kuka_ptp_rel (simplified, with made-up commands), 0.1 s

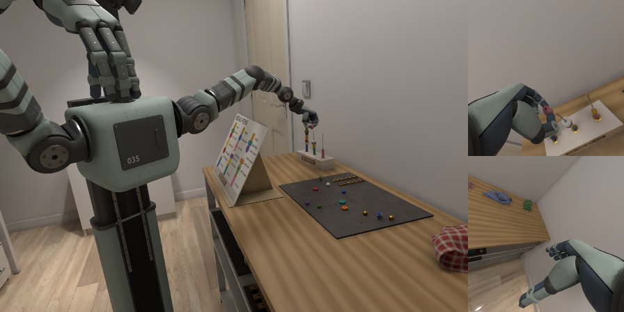R joints 158 27 53 77 75 -32 -44, 516 -220 467, 0 0 -100, 100 0 0, 81, tips 13 -10 103, 18 89 104, 3 90 105, -11 90 102. L joints 159 66 -109 51 -55 -6 33, 134 833 173, 25 -3 -97, -25 -97 -3, 4, tips 15 -26 90, 15 -49 92, 5 -38 54, -8 -36 48. Torso joints 730. Base. Camera 886 -377 482, -70 65 -28, 70 71 -9

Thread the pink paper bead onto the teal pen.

L: PTP_REL {A1 -2.71, A2 0.14, A3 0.38, A4 0.70, A5 -1.13, A6 3.00, A7 1.08}
L: GRIP(0.0)
